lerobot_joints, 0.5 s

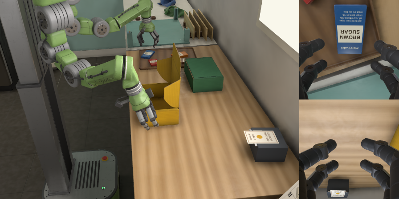R joints 48 -22 79 62 147 133 -1, 425 -481 1000, 34 0 -94, -1 100 0, 35, tips 18 -25 146, 18 26 147, -18 25 146, -18 -26 147. L joints 25 -10 72 49 45 -133 -4, 488 405 944, 5 10 -99, -89 45 0, 72, tips 18 44 147, 18 -44 147, -18 -43 147, -18 44 147. Torso joints 751. Base. Camera 364 -1416 1711, 5 84 -55, 100 -9 -3
{"right_j1.pos": 47.9, "right_j2.pos": -21.5, "right_j3.pos": 78.6, "right_j4.pos": 62.2, "right_j5.pos": 146.7, "right_j6.pos": 132.8, "right_j7.pos": -1.1, "right_grip.pos": 28, "right_thumb_x.pos": 18.3, "right_thumb_y.pos": -25.5, "right_thumb_z.pos": 146.4, "right_index_x.pos": 18.4, "right_index_y.pos": 25.5, "right_index_z.pos": 146.6, "right_middle_x.pos": -18.4, "right_middle_y.pos": 25.2, "right_middle_z.pos": 146.3, "right_ring_x.pos": -18.4, "right_ring_y.pos": -25.6, "right_ring_z.pos": 146.7, "left_j1.pos": 25.0, "left_j2.pos": -9.9, "left_j3.pos": 71.6, "left_j4.pos": 48.6, "left_j5.pos": 45.2, "left_j6.pos": -133.4, "left_j7.pos": -3.7, "left_grip.pos": 57, "left_thumb_x.pos": 18.3, "left_thumb_y.pos": 43.7, "left_thumb_z.pos": 146.6, "left_index_x.pos": 18.4, "left_index_y.pos": -43.9, "left_index_z.pos": 146.6, "left_middle_x.pos": -18.4, "left_middle_y.pos": -43.3, "left_middle_z.pos": 147.0, "left_ring_x.pos": -18.4, "left_ring_y.pos": 43.9, "left_ring_z.pos": 146.8, "t1.pos": 750.6, "forward.pos": 0.0, "left.pos": 0.0, "turn_left.pos": 0.0}

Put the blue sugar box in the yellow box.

{"right_j1.pos": 47.9, "right_j2.pos": -21.5, "right_j3.pos": 78.6, "right_j4.pos": 62.2, "right_j5.pos": 146.7, "right_j6.pos": 132.8, "right_j7.pos": -1.1, "right_grip.pos": 28, "right_thumb_x.pos": 18.3, "right_thumb_y.pos": -25.7, "right_thumb_z.pos": 146.4, "right_index_x.pos": 18.4, "right_index_y.pos": 25.9, "right_index_z.pos": 146.2, "right_middle_x.pos": -18.4, "right_middle_y.pos": 25.6, "right_middle_z.pos": 146.4, "right_ring_x.pos": -18.4, "right_ring_y.pos": -25.6, "right_ring_z.pos": 146.0, "left_j1.pos": 25.2, "left_j2.pos": -8.9, "left_j3.pos": 62.2, "left_j4.pos": 50.1, "left_j5.pos": 38.3, "left_j6.pos": -121.9, "left_j7.pos": -9.8, "left_grip.pos": 57, "left_thumb_x.pos": 18.2, "left_thumb_y.pos": 43.9, "left_thumb_z.pos": 146.6, "left_index_x.pos": 18.4, "left_index_y.pos": -43.5, "left_index_z.pos": 146.7, "left_middle_x.pos": -18.4, "left_middle_y.pos": -43.7, "left_middle_z.pos": 147.0, "left_ring_x.pos": -18.4, "left_ring_y.pos": 44.2, "left_ring_z.pos": 146.8, "t1.pos": 750.6, "forward.pos": 0.1, "left.pos": 0.0, "turn_left.pos": 0.0}
